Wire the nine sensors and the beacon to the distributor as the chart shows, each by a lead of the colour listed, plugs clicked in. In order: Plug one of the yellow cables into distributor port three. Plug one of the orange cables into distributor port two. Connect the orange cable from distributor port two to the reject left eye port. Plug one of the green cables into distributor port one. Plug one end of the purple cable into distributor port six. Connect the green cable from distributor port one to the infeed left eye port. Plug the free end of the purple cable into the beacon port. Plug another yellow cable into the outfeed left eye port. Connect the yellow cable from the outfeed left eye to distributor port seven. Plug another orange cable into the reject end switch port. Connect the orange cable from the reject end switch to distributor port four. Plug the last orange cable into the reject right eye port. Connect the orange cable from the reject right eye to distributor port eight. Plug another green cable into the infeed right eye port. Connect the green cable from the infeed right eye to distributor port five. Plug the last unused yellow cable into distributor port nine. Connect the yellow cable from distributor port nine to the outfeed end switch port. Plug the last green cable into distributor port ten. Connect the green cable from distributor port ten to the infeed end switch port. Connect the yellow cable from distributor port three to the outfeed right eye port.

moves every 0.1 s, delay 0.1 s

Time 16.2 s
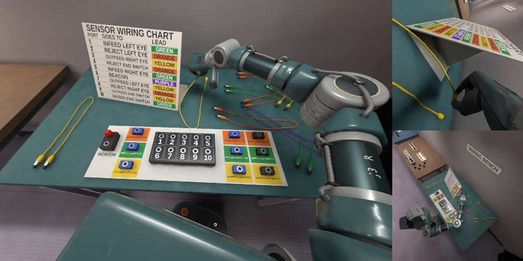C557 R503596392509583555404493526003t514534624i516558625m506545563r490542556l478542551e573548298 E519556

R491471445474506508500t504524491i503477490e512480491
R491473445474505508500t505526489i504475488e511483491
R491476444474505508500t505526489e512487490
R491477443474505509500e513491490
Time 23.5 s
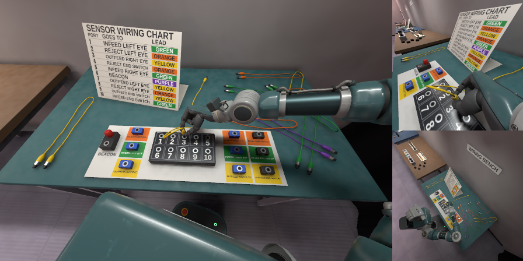C557 R489600315446577467447499585002t512533624i518556625m506545562r490543555l478542551e597532278 E519556

R499496498i499476488
R499495498t509526489i503476488
R498494499t508519493i502483493
R498496499t507512496i501490496
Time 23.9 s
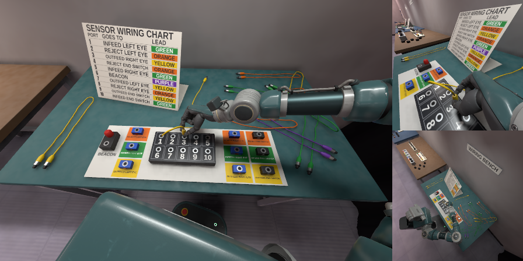C557 R490599314446577466447500585002t513534624i517557625m506545562r490543555l478542551e598532278 E519556

Rt504513496
hold
Rt500512497
hold
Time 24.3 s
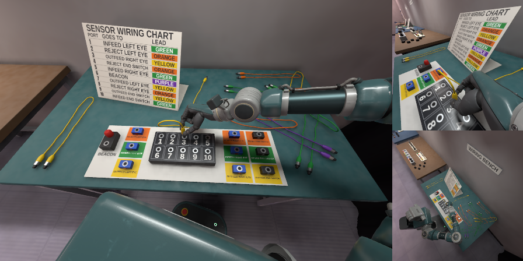C557 R490598315446577466447500585003t517534624i516558625m506545562r490543555l478542551e598531278 E519556

hold
hold
hold
Rt499512496
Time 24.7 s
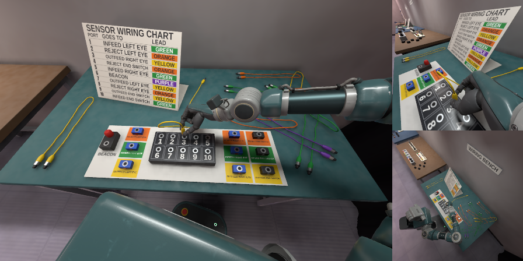C557 R490598314446577466447500585003t517533625i516558625m506545562r490543555l478542551e598531278 E519556

hold
hold
hold
hold
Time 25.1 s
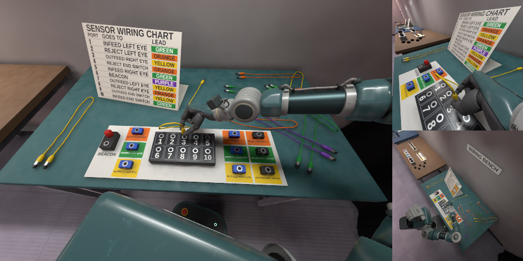C557 R490598315446577466447500585003t515534624i516558625m506545562r490543555l478542551e598531278 E519556

hold
R498501499
R499502499
R499502499
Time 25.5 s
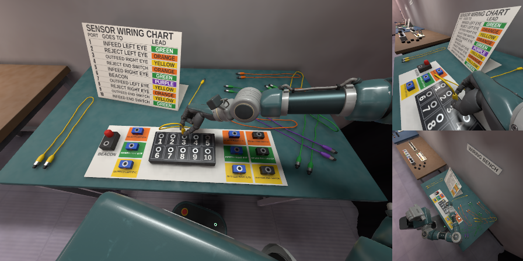C557 R490598314446577466447500585003t514534624i516558625m506545562r490543555l478542551e598531278 E519556

R499503499
R498504499
R498505499
R499504499
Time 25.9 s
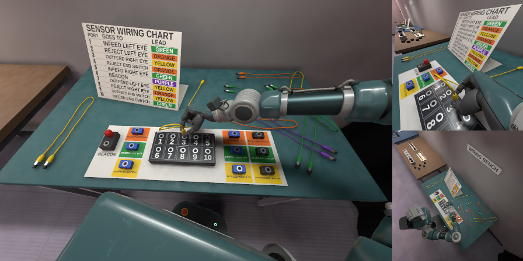C557 R490599314446577466447500585003t514534624i516558625m506545562r490543555l478542551e598532278 E519556

hold
hold
hold
Rt501513495i502487495
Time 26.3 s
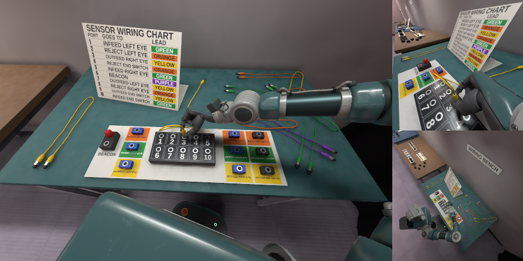C557 R490600314446577466447500585003t514534624i516558625m506545562r490543555l478542551e598532278 E519556

R498501500t501515495i502485495
R498502500
R498504499
R498506499t501518494i503482493
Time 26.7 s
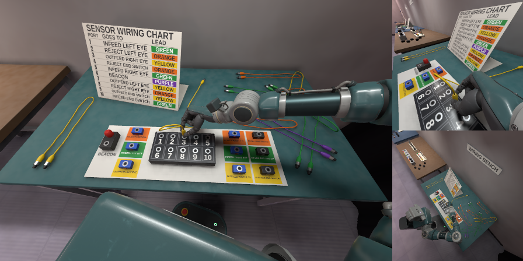C557 R490601315446577466447500585003t514534624i516558625m506545562r490543555l478542551e597532278 E519556

R499507499t502522492i504479490
R499508499t502525490i504476488
R500509499t502528488i505474487
R499509498t502531486i506472485
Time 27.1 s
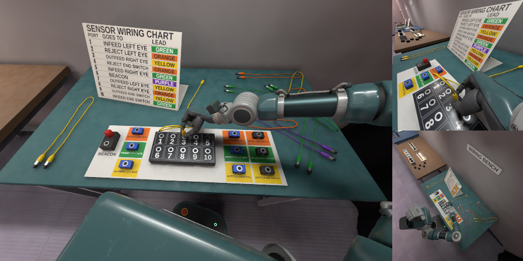C557 R489602315446577467447499585002t515534624i516557625m506545562r490543555l478542551e597533279 E519556

R499508498t502532485i505470484
hold
hold
hold
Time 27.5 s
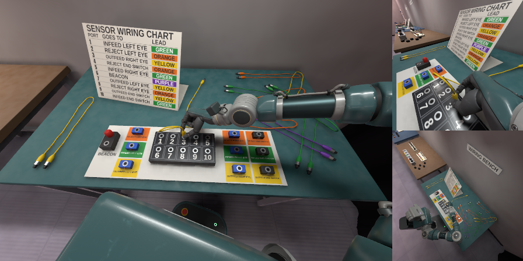C557 R489603315446577467447499585001t515534624i516557625m506545562r490543555l478542551e597533279 E519556

R499504499
R499502499
R499500499
R499499499
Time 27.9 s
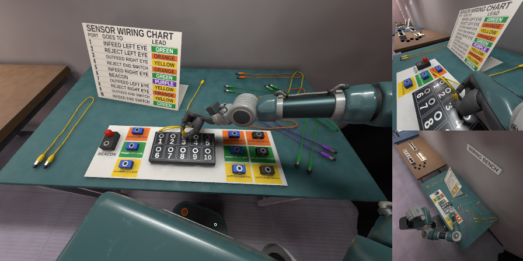C557 R490603315446577466447499585001t515534624i516557625m506545562r490543555l478542551e597534279 E519556

R499498499
R499497500t502528488i506472486
Rt501520493i504479491
R498498499500500500500
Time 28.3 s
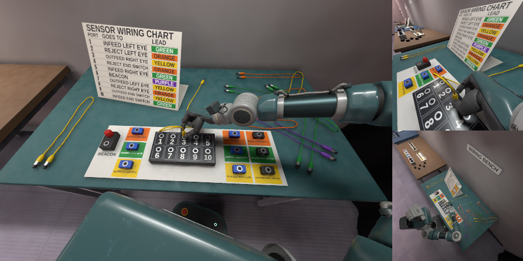C557 R490602314446577466447500585002t513534624i516557625m506545562r490543555l478542551e597533279 E519556

Rt502524491i505476489
Rt503528488i505473486
Rt504531486i506470484
Rt504532485i506469483
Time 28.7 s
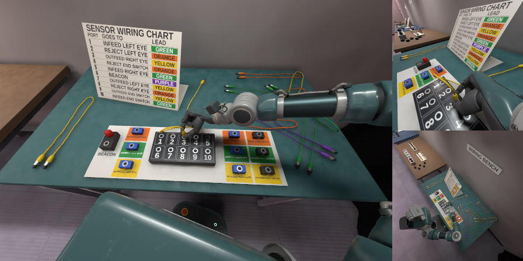C557 R490602314446577466447500585002t512534624i516557625m506545562r490543555l478542551e597533279 E519556

hold
hold
R499500500
R499502500t504524491i504476489
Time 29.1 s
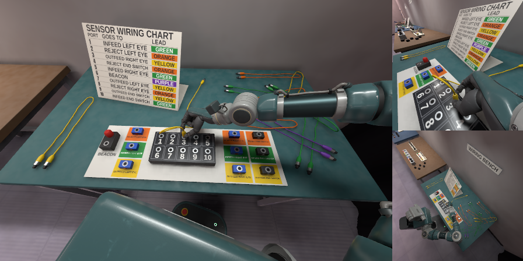C557 R490602314446577466447500585001t512535624i517557625m506545562r490543555l478542551e597533279 E519556

R499501500t501508498i501491497
R498500500t500499500i500501500
Rt500499500i500501500
Rt500499500i500502500
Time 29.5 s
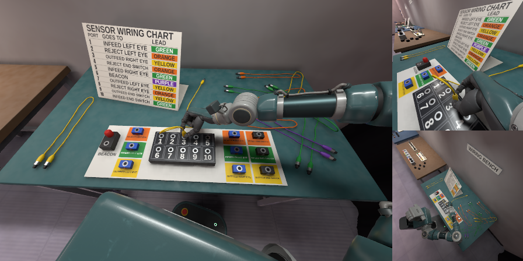C557 R489602315446577466447500585003t512533624i516558625m506545562r490543555l478542551e597534279 E519556

Rt500499500i500502500
Rt500496500i499505500m500500502r500499501l500499501
Rt501496500m500497504r500499502
Rt502497500i499504500m500500505r500498506l501498505
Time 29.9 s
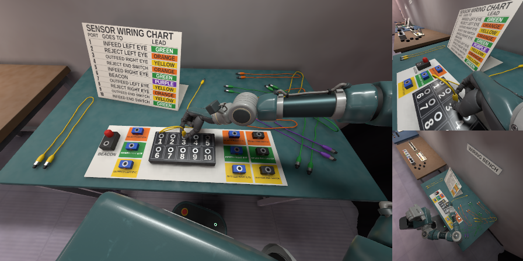C557 R489602315446577466447500585007t512530624i516561625m506545563r490543556l478541551e597533279 E519556

R500498500t502499500m500498505r500499504l501499504
R507489507501498498500m500500507r500498507
R515479516502495496500m500500505r500499505l501499503
R520473526505488493500m500501504
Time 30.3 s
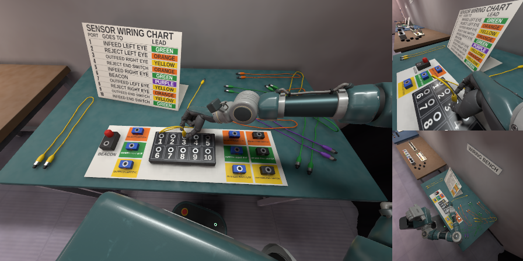C557 R491601316447578466446500584011t514528624i515565625m506543569r490541561l479540555e599536278 E519556

R520471532508482490500t501501500m500500502r500500502l500499503e497512506
R517473533510478489500m500500502e488502513
R513478530512477489500
R511484527513477490500l500501501
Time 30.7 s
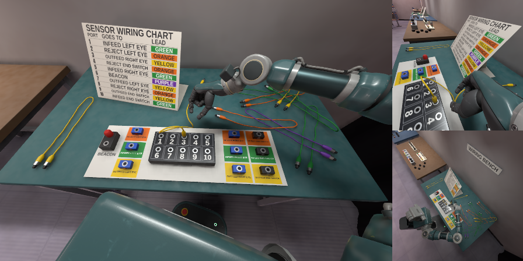C557 R500589329467587464427500569011t515528624i515565625m507543573r490540566l479538559e598540279 E519556

R511487524514477491500
R510490522515477492500
R509492520515477494500e484499513
R508494518515477495500e487500510
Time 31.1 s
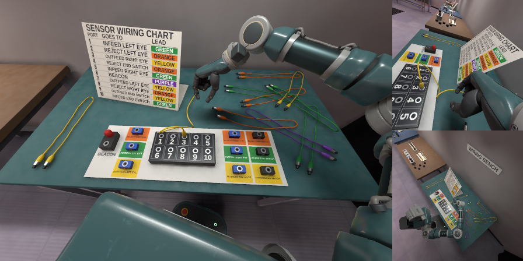C557 R507583341489597476408500539010t515529624i515565625m507543574r490540566l478539559e591540286 E519556

R509495516516477496500e490502508
R509497514517477497500e493505506
R509498513517477499500e496507504
R509499511516478501500e499508502
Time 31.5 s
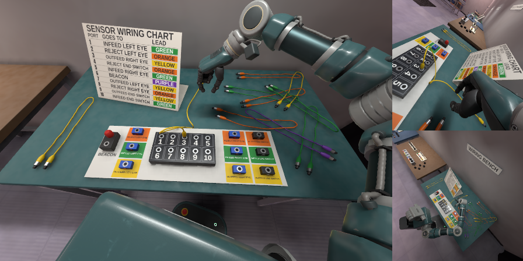C557 R512582349500600498400500505010t515529624i515565625m507543574r490540566l478539560e587541289 E519556

R510501509516478502500
R511503506516477503500
R511505505516477504500
R510506504515477505500
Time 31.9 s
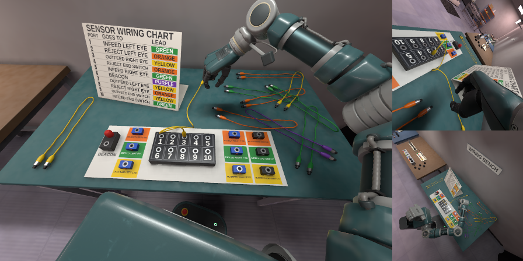C557 R516582354493597521404500471010t515529624i515565625m507543574r490540566l478539560e588546289 E519556

R510507503514477507500
R511509501513477509500e506519495
R512512500513478509500e505518496
R511514499512478510500
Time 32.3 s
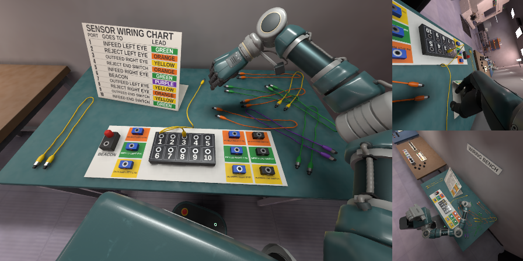C557 R521585356472589536420500440010t515529624i515565625m507543574r490540566l478539560e591554288 E519556

R510516498511477511500
R510519498510477512500
R510521497508479512500
R508525497506482511500
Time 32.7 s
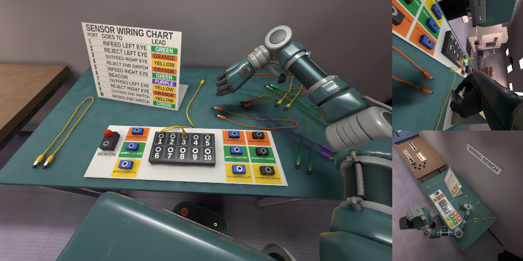C557 R525591356445576536445500417010t515529624i515565625m507543574r490540566l478539560e591564287 E519556

R506526497505484509500e488515505
R504525497503489506500e490511504
R501522498501494503500e492509502
R500513498
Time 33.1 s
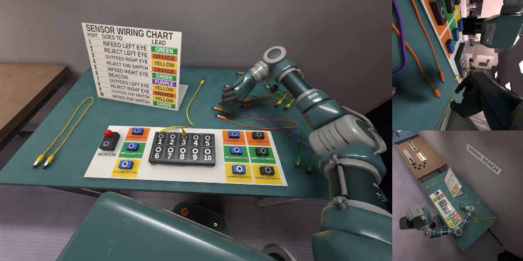C557 R528602354428564527466500406010t515529624i515565625m507543574r490540566l478539560e587571288 E519556

R499504499
hold
hold
R499512501497500501500
R500524503495499502500
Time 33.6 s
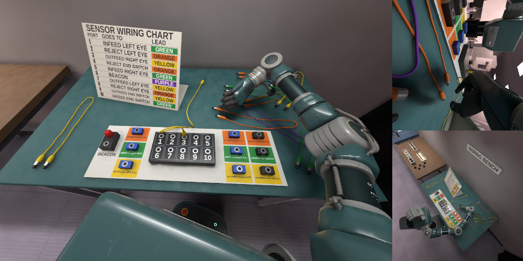C557 R528605354427563525467500405010t515529624i515565625m507543574r490540566l478539560e586573288 E519556

R500527502496499501500
R499520500498500500500
R499510499
R499504499500500500500
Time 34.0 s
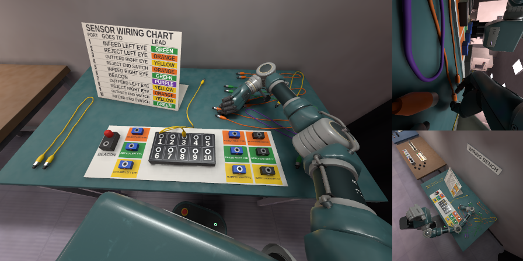C557 R528615355425563521468494405010t514529624i515565625m507543574r490540566l478539560e581577290 E519556

Rt503499500
hold
Rt504499501
R498501499t505499501
Rt504501501i500497500
Rt503505500i500495500
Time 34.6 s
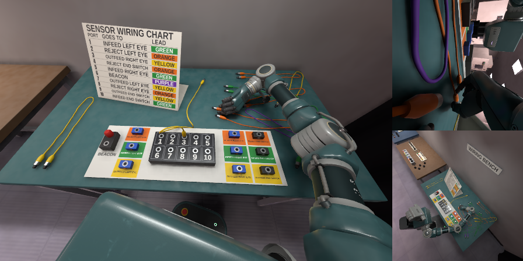C557 R529616355425563521468494405010t512529624i515566625m507543574r490540566l478539560e580577291 E519556

hold
R498501499t503506500i501495500
Rt503505500i501494500
Rt502505500i501494500
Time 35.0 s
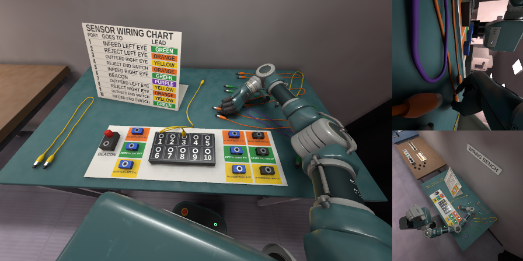C557 R528615355425563521468494405005t513532624i515562626m507543574r490540566l478539560e580577291 E519556

Rt502502499i500496499
Rt502507498i501492497m500500499r500500499l501500499
Rt503512496i502488495m500500497r500500497l501500497
Rt503517495i503483494
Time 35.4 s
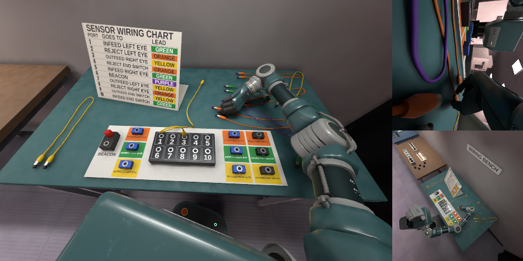C557 R528615355425563521468494405003t513534624i515560626m507543574r490540566l479539559e580577291 E519556

Rt504524490i504476489m500500497r500500497
R499499499t505526489i505474488m500500497r500500497l500500498
R499491499500501498500i504473487m500500497l500500498
R498480499499502496500m500500497r500500497l501501498
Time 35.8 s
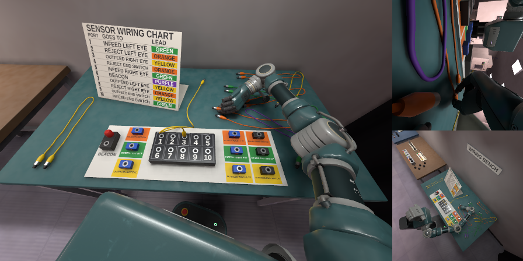C557 R528615355425563521469494405000t513536624i518559626m507544570r490540562l479539556e580577291 E519556

R492462497497505492500t505522492i503476490m500500497r500500497l501501498e511479499
R485452494494510487500t504514496i501484494m500500497l500501498e514471499
R479452492491513482500t504511497i501487496m500500497r500501497l500500498e508466502
R475458491489515480500m500500497l500500498e500465506
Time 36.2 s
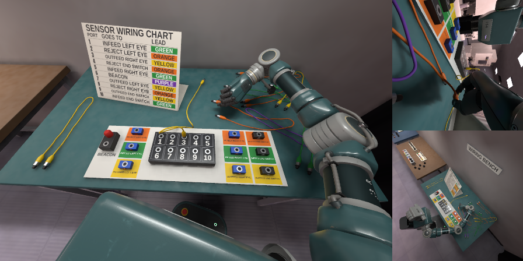C557 R526601354435572523460493409001t513535624i516559626m507544566r491540559l479540553e585569290 E519556

R472465490488515480500i502488496m500501498l500501498
R471471488487515481500t503513496m500501498r499501499
R469475487486516481500r499502499
R467478485484516482500
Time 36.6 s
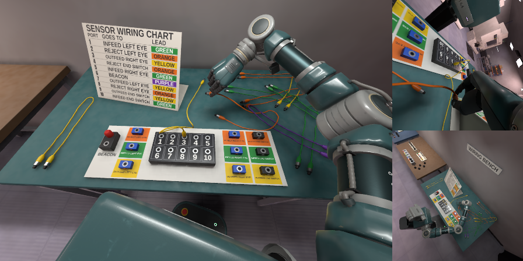C557 R516587350465592520439494421002t514534624i516559626m507545563r490541557l478541551e583555293 E519556

R464482483483515483500e471474514
R462486482482515484500e468477513
R460489480482515484500e467483511
R458492477481515485500e465489511
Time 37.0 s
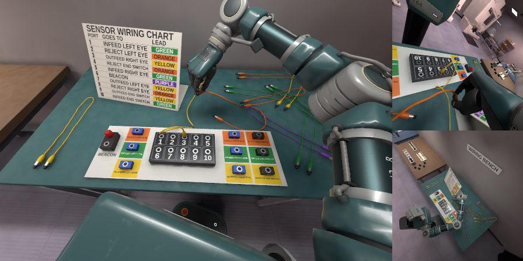C557 R502579342494600500421495439002t514534624i516559626m507545563r490542556l478542551e571544298 E519556

R456496475480515487500e465493510
R457501474479515488500e468500508
R458506473479514489500e469506508
R461513474479513491500e476513505
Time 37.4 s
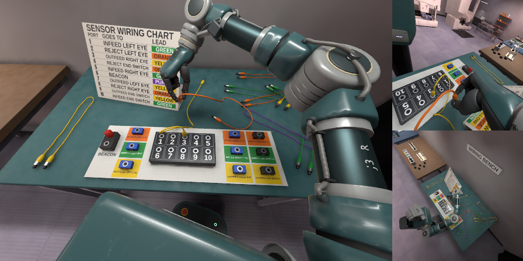C557 R484577331511595469408498460002t514534624i516559626m507545563r490542556l478542551e557540302 E519556

R470521477482512493500e485526505
R481526482486509496500t502515495i502486495r500501500e493532504
R493526490491506498500t502513496i502488496
R501522496496503499500
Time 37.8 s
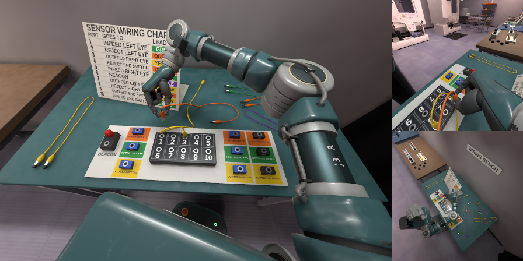C557 R471584321514581443403500476002t514534624i516559626m507545563r490543556l478542551e550549305 E519556

R503512498t503513496
R502504499
hold
hold
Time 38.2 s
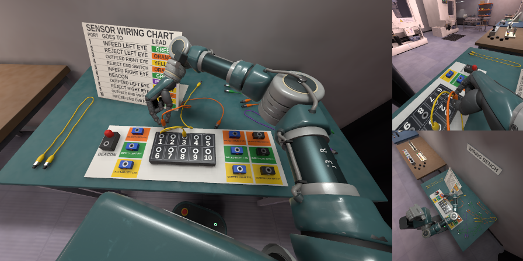C557 R472591320513579440402500479002t513534624i516559626m507545563r490543556l478542551e551554304 E519556

hold
hold
R500499499
R501499499
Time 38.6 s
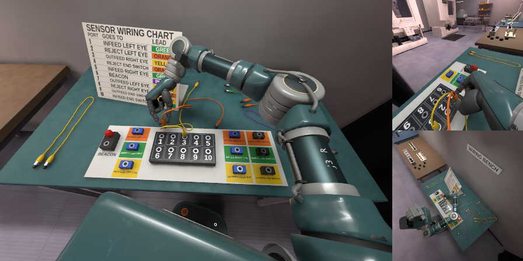C557 R472591320513579440402500479002t514534624i516559626m507545563r490543556l478542551e551554304 E519556

hold
hold
hold
hold
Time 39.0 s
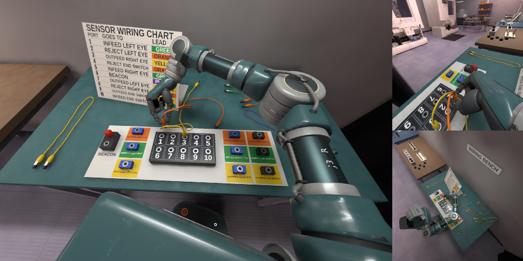C557 R472590320513579440402500479002t514534624i516559626m507545563r490543556l478542551e551554304 E519556

hold
hold
hold
hold
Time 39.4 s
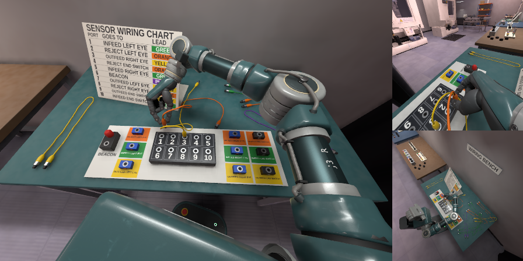C557 R472590320513579440402500479002t514534624i516559626m507545563r490543556l478542551e551554304 E519556

hold
hold
hold
hold
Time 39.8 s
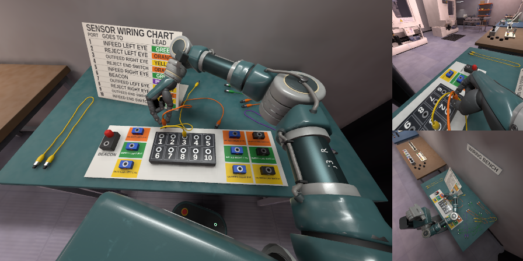C557 R472590320513579440402500479002t514534624i516559626m507545563r490543556l478542551e551554304 E519556

hold
hold
hold
hold
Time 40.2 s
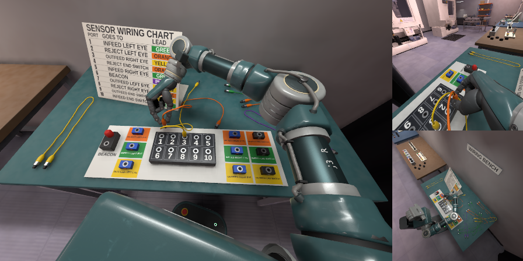C557 R472590320513579440402500479002t514534624i516559626m507545563r490543556l478542551e551554304 E519556

hold
hold
hold
hold
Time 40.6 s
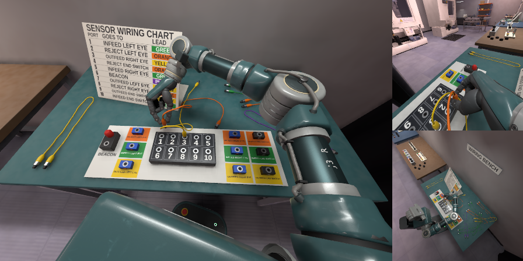C557 R472590320513579440402500479002t514534624i516559626m507545563r490543556l478542551e551554304 E519556

hold
hold
hold
hold
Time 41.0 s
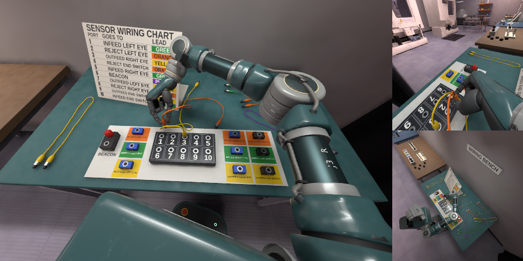C557 R472590320513579440402500479002t514534624i516559626m507545563r490543556l478542551e551554304 E519556

hold
hold
R500500498500500499500
R504501495500499499500
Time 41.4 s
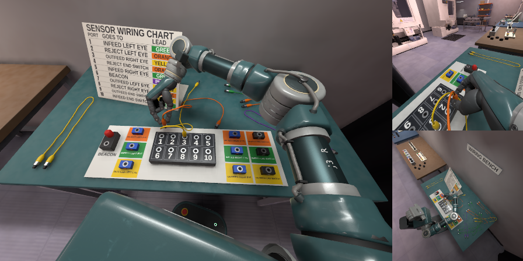C557 R472590320513579440402500479002t514534624i516559626m507545563r490543556l478542551e551554304 E519556

R509502492500498498500
R511503490500498498500
R510504490501499498500
R508508492e510509498
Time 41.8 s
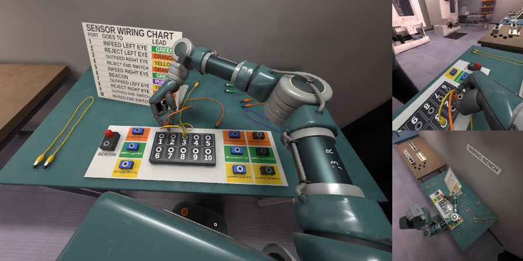C557 R476592317516578440403502476002t514534624i516559626m507545563r490543556l478542551e554554304 E519556

R505511495t503514496i502486495e505515499
R502510497
R500508499
R499505499
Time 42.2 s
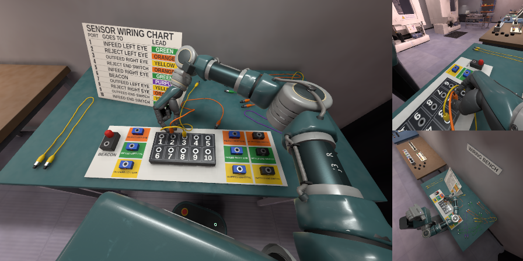C557 R478596315517579441403503476002t514534625i517559626m507545563r490543556l478542551e557558303 E519556

hold
hold
hold
hold
